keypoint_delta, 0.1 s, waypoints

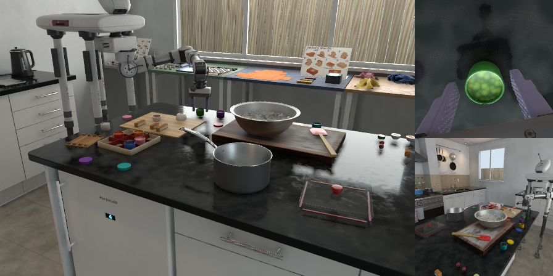R -39 523 1809, 1 100 -1, -98 1 19, 62. Base. Camera 557, 0 36 93, 100 0 0

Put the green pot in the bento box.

R500500500476501505523501495 B500500500
